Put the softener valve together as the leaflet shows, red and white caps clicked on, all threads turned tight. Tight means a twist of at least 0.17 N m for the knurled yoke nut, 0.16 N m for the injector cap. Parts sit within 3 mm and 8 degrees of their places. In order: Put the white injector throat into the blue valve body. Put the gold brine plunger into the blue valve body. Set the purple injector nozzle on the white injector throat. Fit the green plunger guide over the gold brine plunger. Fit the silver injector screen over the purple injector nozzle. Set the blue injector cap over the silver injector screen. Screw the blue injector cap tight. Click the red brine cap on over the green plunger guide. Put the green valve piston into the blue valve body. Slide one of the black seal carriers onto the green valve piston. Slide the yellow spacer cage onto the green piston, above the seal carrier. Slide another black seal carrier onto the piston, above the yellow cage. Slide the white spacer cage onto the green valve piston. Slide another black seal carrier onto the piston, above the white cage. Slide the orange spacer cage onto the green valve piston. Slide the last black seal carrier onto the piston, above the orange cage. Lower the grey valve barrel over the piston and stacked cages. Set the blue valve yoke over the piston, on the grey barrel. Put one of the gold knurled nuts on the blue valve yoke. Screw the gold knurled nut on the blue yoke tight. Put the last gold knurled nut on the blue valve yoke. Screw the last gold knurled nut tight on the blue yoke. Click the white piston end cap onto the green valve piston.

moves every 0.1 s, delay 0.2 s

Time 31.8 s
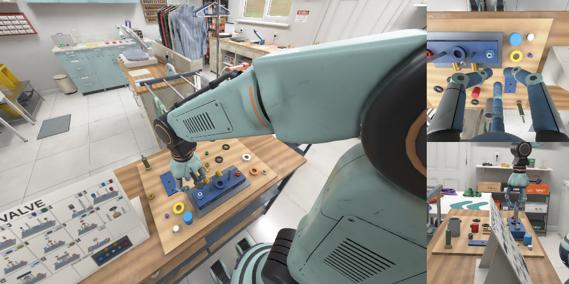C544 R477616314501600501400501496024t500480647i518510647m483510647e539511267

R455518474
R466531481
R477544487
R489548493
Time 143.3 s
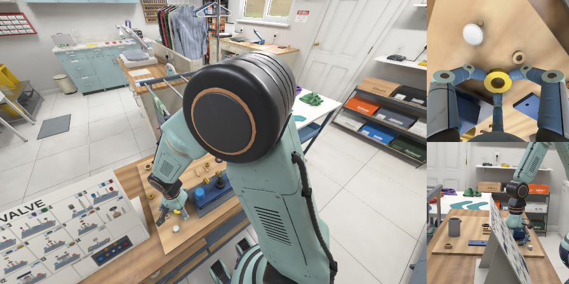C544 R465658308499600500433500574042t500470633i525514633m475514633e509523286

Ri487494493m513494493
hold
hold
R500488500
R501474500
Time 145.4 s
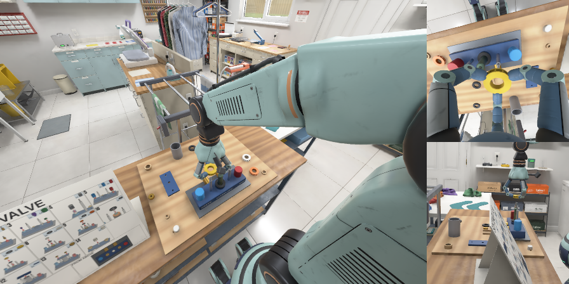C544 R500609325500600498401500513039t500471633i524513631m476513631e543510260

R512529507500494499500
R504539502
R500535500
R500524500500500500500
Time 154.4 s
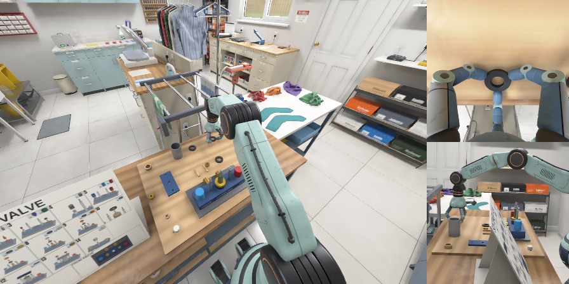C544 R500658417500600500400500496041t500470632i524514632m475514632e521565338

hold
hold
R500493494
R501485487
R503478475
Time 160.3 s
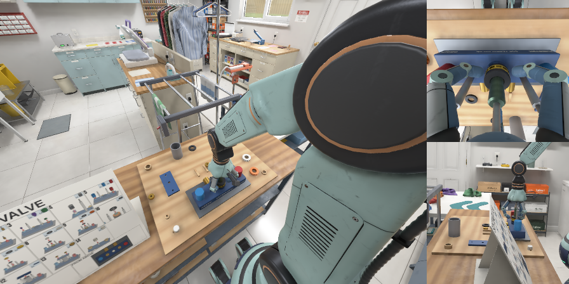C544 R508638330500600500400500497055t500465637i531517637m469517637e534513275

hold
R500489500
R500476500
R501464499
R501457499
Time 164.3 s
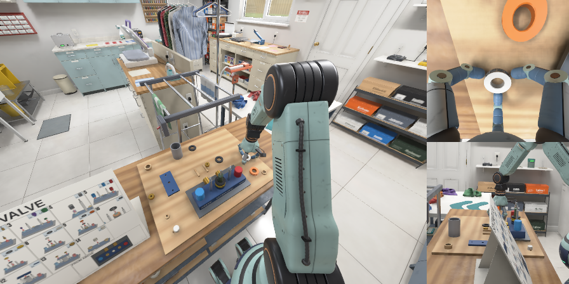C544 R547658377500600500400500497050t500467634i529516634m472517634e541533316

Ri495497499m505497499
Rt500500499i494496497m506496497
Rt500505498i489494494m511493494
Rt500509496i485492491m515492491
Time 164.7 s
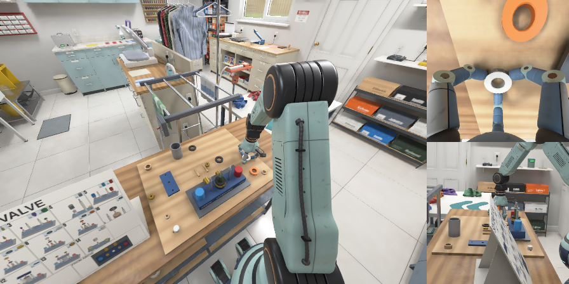C544 R547658377500600500400500497042t500471633i525514633m475515633e541533316

Ri486493492m514493492
Rt500509496
Rm513493493
hold
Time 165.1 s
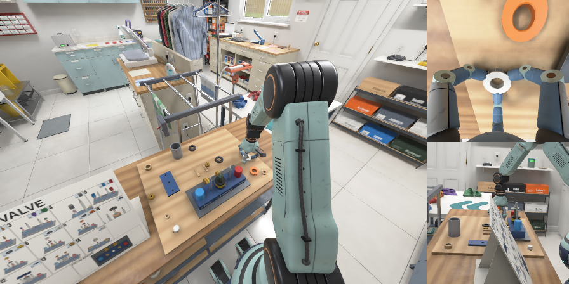C544 R547658377500600500400500497039t500471633i524513632m476513632e541533316

hold
R500488500
R499475499
R496463494
R491457489
R483458479
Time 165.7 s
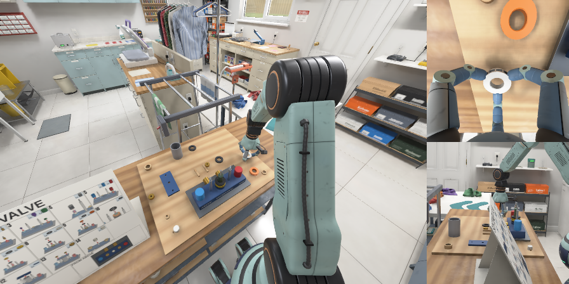C544 R547651376500600501400500497039t500471633i524513632m476513632e540530313

R476463471
R472467467
R471469465
R470470464499500500500
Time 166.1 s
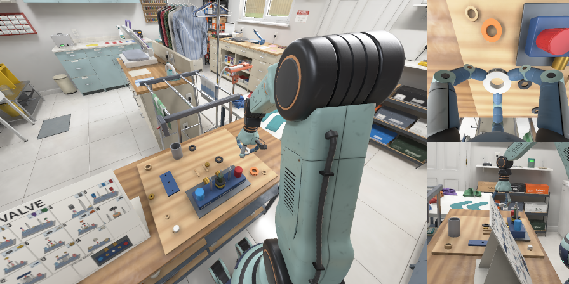C544 R539633367500600501400500497039t500471633i524513632m476513632e538521298

R470470465
R470470465499500500500
R471470464
R470470464499500500500t500509495i487494493m512492493
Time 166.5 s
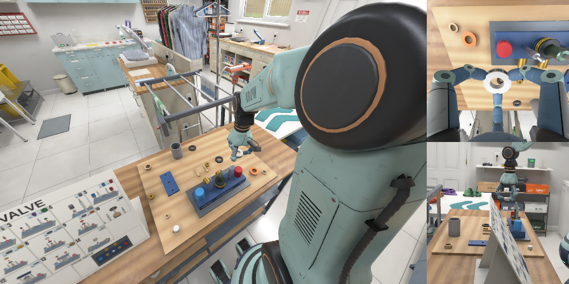C544 R526620351500600501400500497039t500471633i524513632m477513632e536514279

R471473465
R472489467
R475508471
R484527483
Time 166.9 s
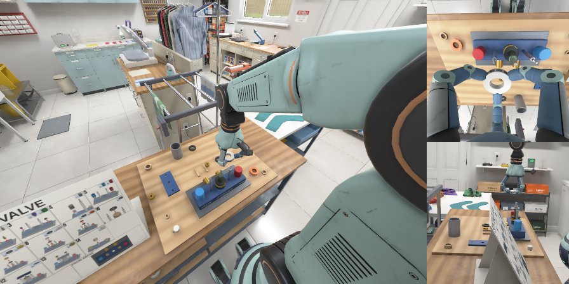C544 R513608336501600501400501497039t500471632i524513632m476513632e540511262

R494538494
R499534500499500500500
R500523501
R500512500
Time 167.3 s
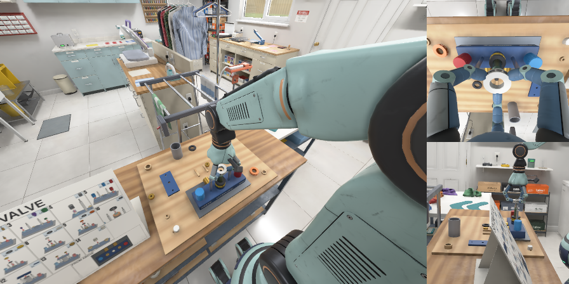C544 R508618329501600500400501497039t500471632i524513632m476513632e541511263

hold
hold
hold
R500501500
R500503500
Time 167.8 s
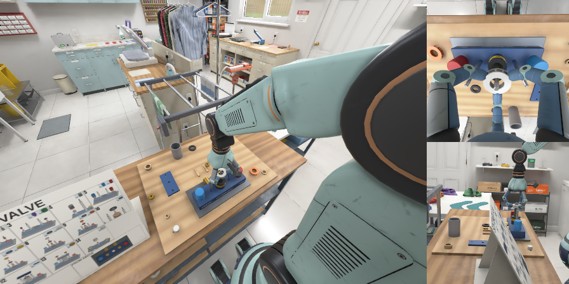C544 R508625330501600500400501496039t500471632i524513632m476513632e539511266

R501504500
R501505500
R500505500i488493494
R500505500
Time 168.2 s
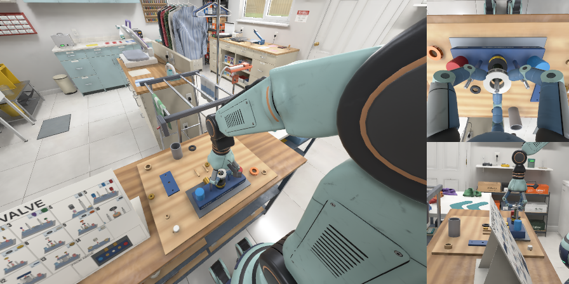C544 R508626330501600500400501496039t500471632i524513632m476513632e538511267

R500505500
hold
R500501500
hold
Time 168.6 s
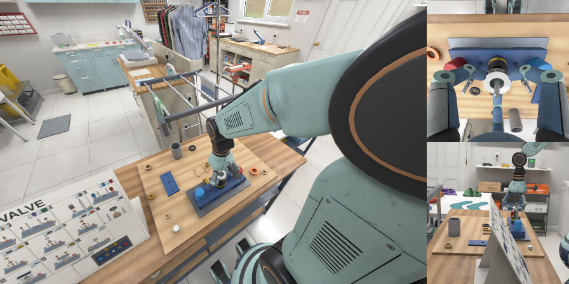C544 R508628329501600500400501497039t500471632i524512632m476513632e538511268

hold
R500509500
R500518500
R500520501
R500517501
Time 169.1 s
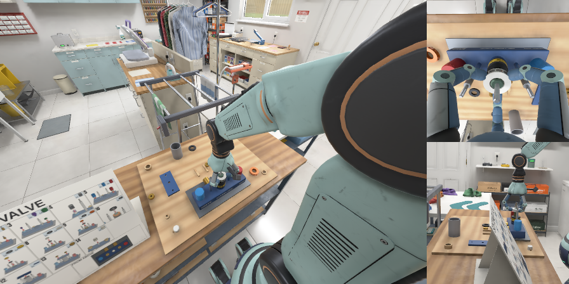C544 R508631330501600500400501497039t500471632i524512632m476513632e537512270

R500509500
R500503499
hold
hold
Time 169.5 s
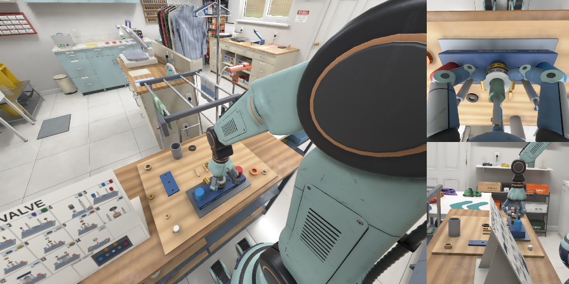C544 R508637330501600500400501497039t500471632i524512632m476513632e535513274

Rt500507497i491495496m509494496
Rt500502499i497498499m503498499
Rt500499500i501500500m499500500
Rt500497500i502502500m498501500
Rt500495502i504502501m496502501
Rt500495504i506504505m494504505
hold
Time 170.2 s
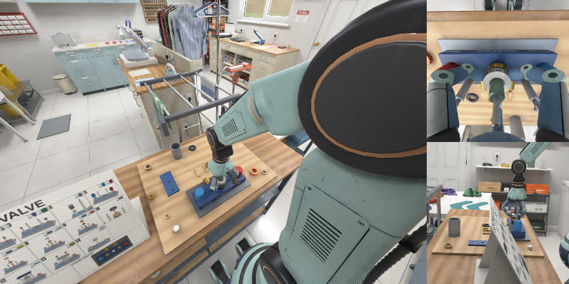C544 R508636330501600500400501497044t500468633i526514632m474514632e535513274

Rt500499502i502503503
hold
hold
hold
hold
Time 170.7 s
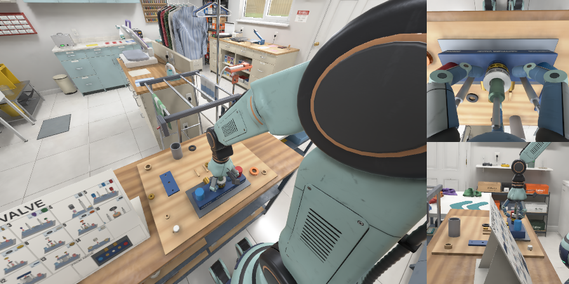C544 R508637330501600500400501497055t500464637i531518637m469517637e535513274

R500489500
R500476500
R500465500
R500457501t500502498i498499497m502499497
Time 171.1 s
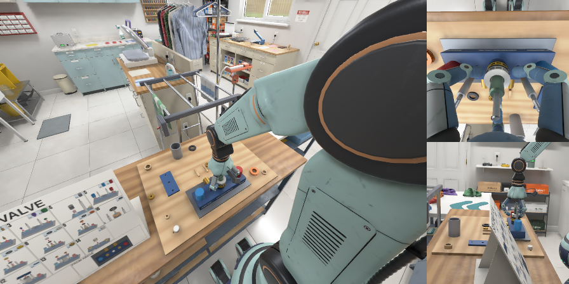C544 R508635329501600500400501497055t500464637i531518637m469517637e536512273

R500454506t500504498i496498499m504498499
R501460513t500501498i499499498m502500498
R501488525t500503499i495497499m505498499
R501519536t500507498i491494496m510495496
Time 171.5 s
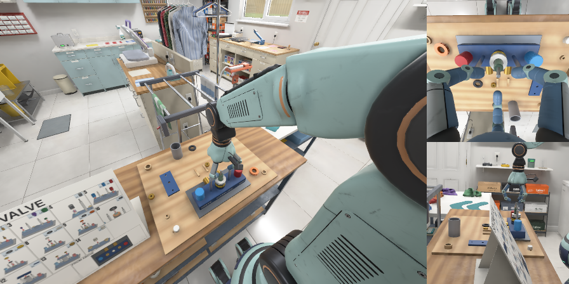C544 R508615331501600500400501496050t500467635i528517635m471516635e540511263

R500535541t500499500i501501500m499501500
R500537539500500501500
R501538537501500501500m494503501
R502539537
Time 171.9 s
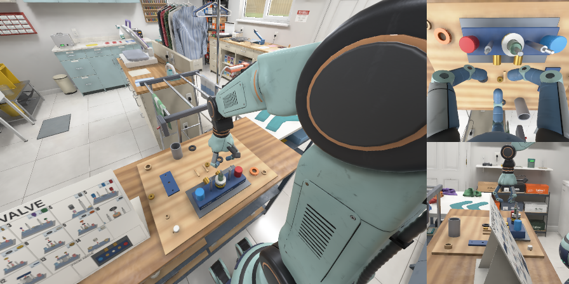C544 R508622346501600499400501496042t500469634i525514634m476515634e535513275

R501538538
R501537537i501500500
R501535534
R501531529
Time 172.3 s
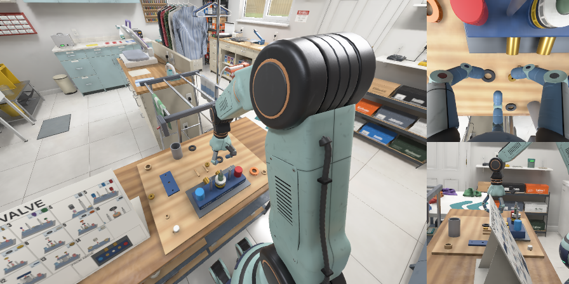C544 R509638362500600499400500496050t500466634i528517635m471517634e529521295

R500525521501500501500
R500517513
R500509506
R500503501501500500500
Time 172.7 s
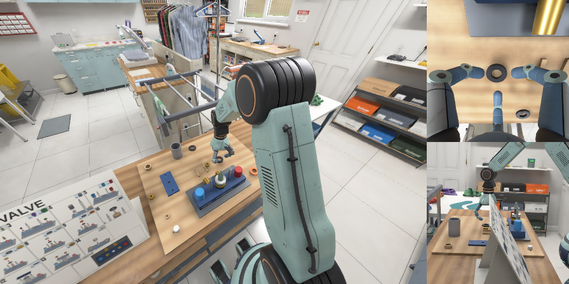C544 R509651373500600499400500496051t500466634i529517635m471517634e526530309

hold
hold
R500507500
R500515500
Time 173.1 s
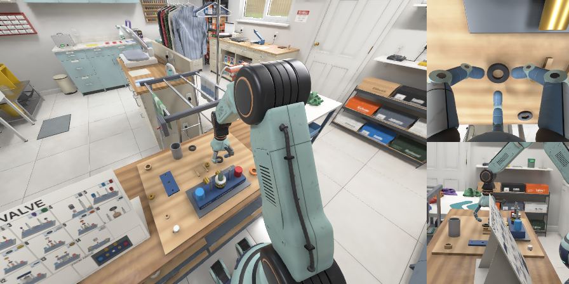C544 R509652374500600500400500496051t500466634i529517635m471517634e526531311

R500516500
R499512500
R500507500
hold
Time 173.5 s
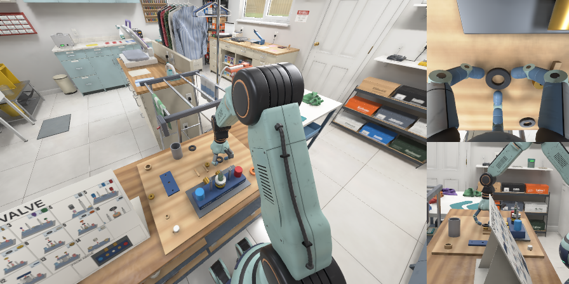C544 R509657374500600500400500497051t500466634i529517635m471517634e525533314

R500503500
Rt500500501
hold
Ri500501501
Rt500505499i495498499m504498499
hold
Rm504498499
Ri495497500m505497500
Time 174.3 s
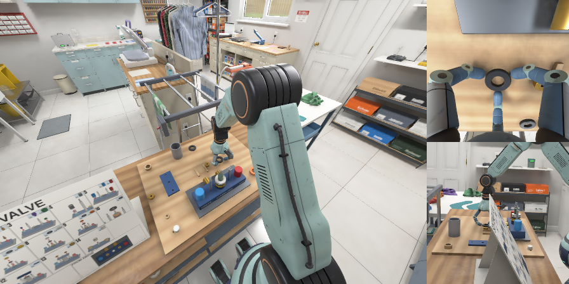C544 R509658374500600500400500496046t500469633i527516633m473516633e525534315

Rt500496501i499499500m501500500
Rt500501499i494496497m506496497
Rt500507497i488493493m512493493
Rt500511495i484491490m516491490
hold
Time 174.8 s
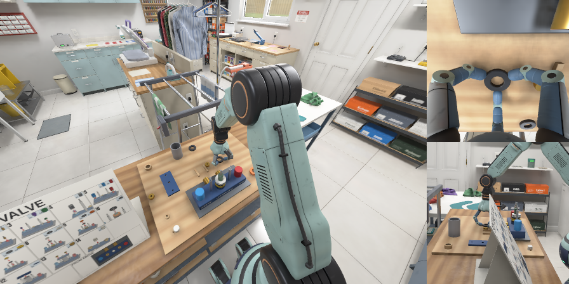C544 R509658374500600500400500497041t500470632i524513632m476513632e525534315

Rt500510496m515493492
Ri486493492
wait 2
R500491496
R500481491
R500473482
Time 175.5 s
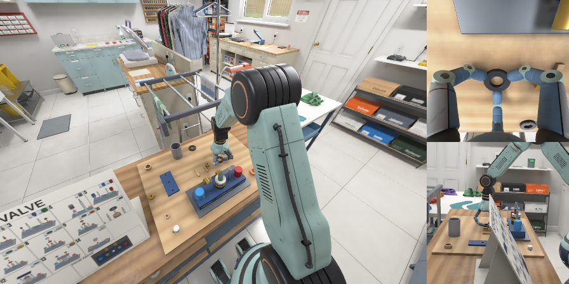C544 R509658374500600500400500497038t500471632i523513631m477513631e525534315

R499468474
R499464469
R499463467
R499462467
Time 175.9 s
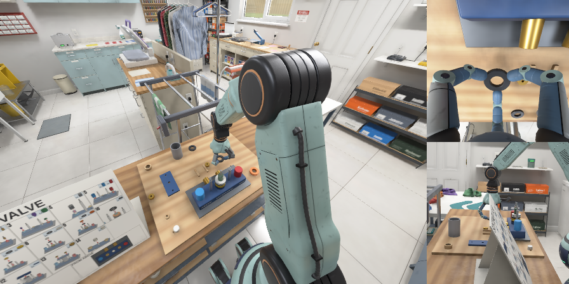C544 R509648367500600501400500496038t500471632i523513631m477513631e527526305

R499461467
R500462467
R499462466
R499462466
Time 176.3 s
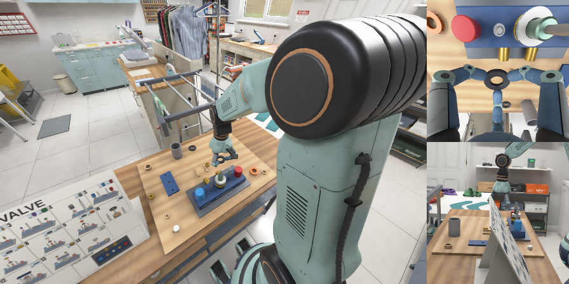C544 R508629351499600501400499497038t500471632i523513631m477513632e531516286

R499465467
R499477467
R499494470
R499515481
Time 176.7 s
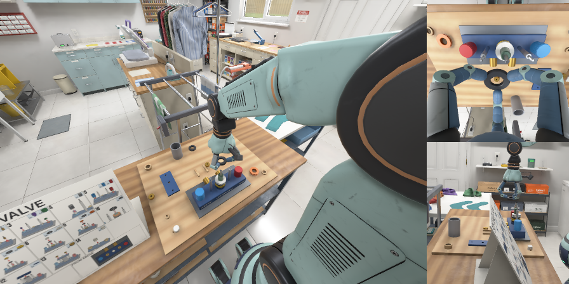C544 R508614336499600501400499496038t500471632i523513631m477513632e538511267

R499529494
R500529500
R500521501
R500510500
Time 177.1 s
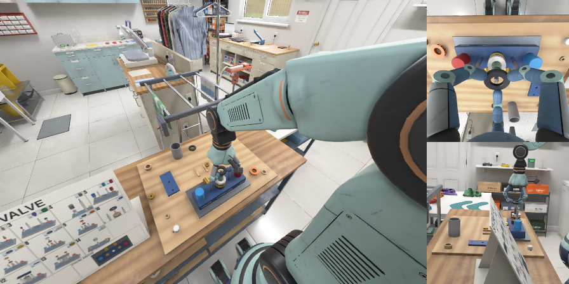C544 R508621329500600500400500496038t500471632i523513631m477513632e541511263

hold
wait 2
R500500500
R500501501
R500503501
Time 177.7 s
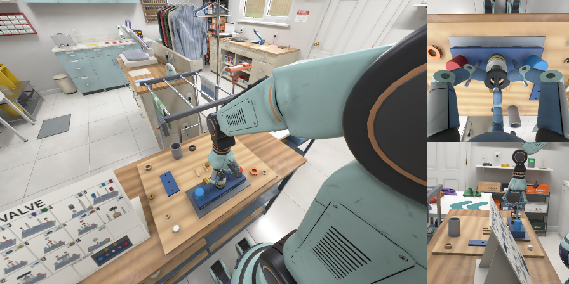C544 R508625329500600500400500496038t500471632i523513631m477513632e539511266

R500504501
R500505500
R500506500
R500506500
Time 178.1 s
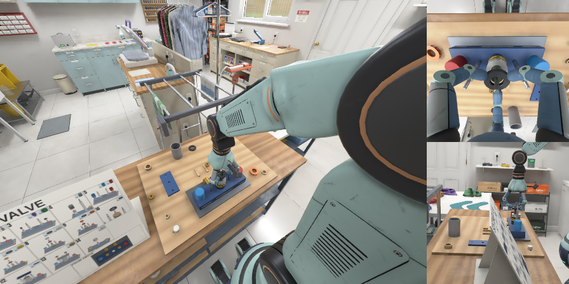C544 R508626330500600500400500496038t500471632i523513631m477513632e538511267

R500506500
R500506500
R500506500
R500505500
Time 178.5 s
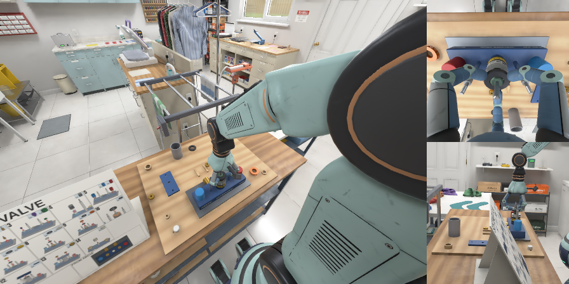C544 R508629330500600500400500496038t500471632i523513631m477513632e538512268

R500505500
R500506500
R500506500
R500505500
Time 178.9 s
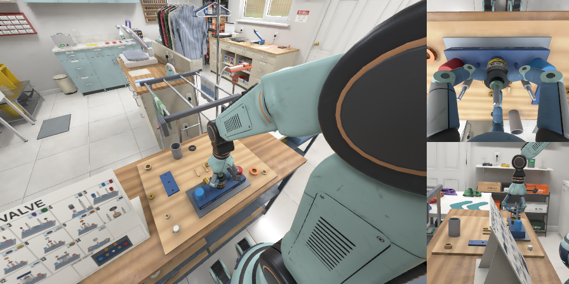C544 R508631330500600500400500496038t500471632i523513631m477513632e537512270

R500505500
R500500500
hold
hold
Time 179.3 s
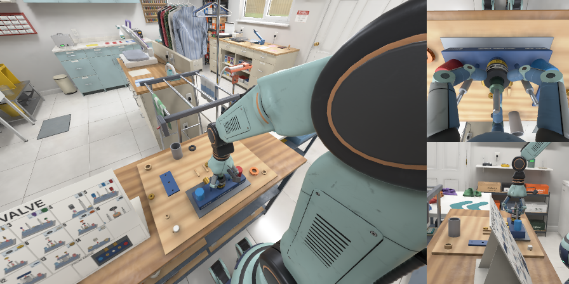C544 R508633330499600500400499496038t500471633i523513631m477513631e536512271

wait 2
Rt500510495i487492493m513492492
Rt500508496i489494495m511494494
Rt500503498i496498498m504497498
Rt500499500i501500500m499500500
Rt500497500i503502500m497501500
Rt500495502i505503502m496503502
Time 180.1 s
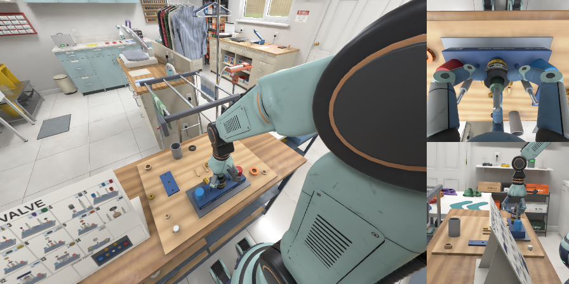C544 R508632330499600500400499496038t500471632i523513632m477513631e536512271

Rt500495504i507504505m493504505
hold
Ri503502503
hold
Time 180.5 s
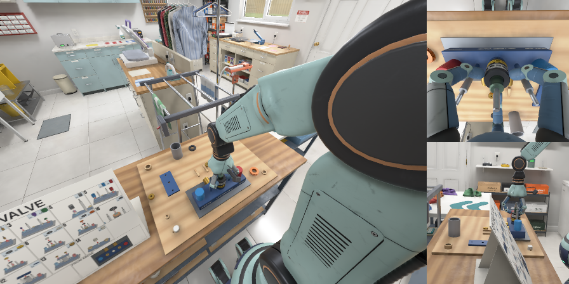C544 R508633330500600500400500496046t500467634i526515633m474515633e536512271

hold
Rm499501500
hold
hold
R500488500
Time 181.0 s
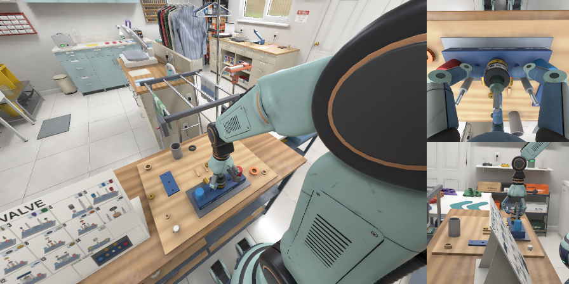C544 R508633330500600500400500496054t500465637i530517637m469517636e536512271

R500475500
R503463501
R507460503500499500500t500502498i499500498m502499498
R517474508500494500500t500504499i496498499m505497499
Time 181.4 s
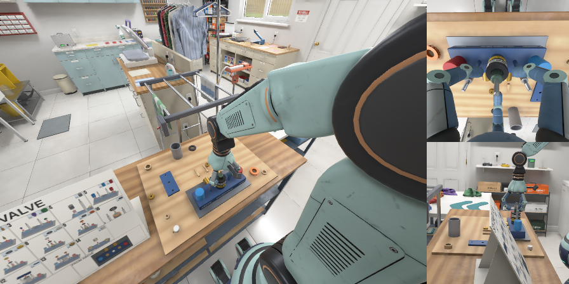C544 R508627330499600500400499496055t500465637i530517637m469518636e538511268

R526494514500489500500t500501498i499500498m502499498
R534512520499486499500t500503500i496498499m505498499
R539523522500484499500t500506498i492495496m508495496
R542528523500484500500t500499500i501501500m498501500
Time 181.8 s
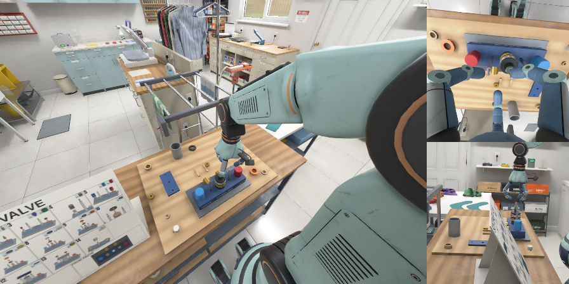C544 R516617335499600501401499485049t500467635i528516635m472516634e540511262

R542528522500484499500
R542528522501484499500
R541527522501484499500
R537526520501483499500i501500500
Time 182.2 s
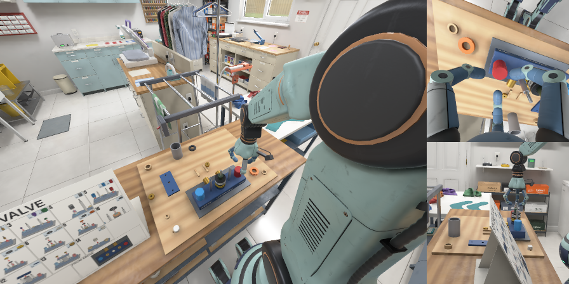C544 R534629344499600499408499462048t500467635i527516634m472516634e537512274

R531526517501483499500
R524529513501489499500
R518533510
R510530506
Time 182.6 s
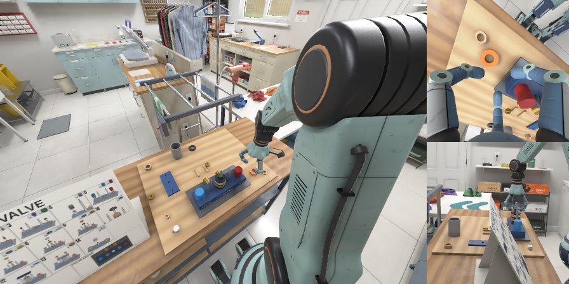C544 R549640352499600500419500441051t500467635i529517635m471517634e539516288

R504522502500500500500
R501511500
hold
hold
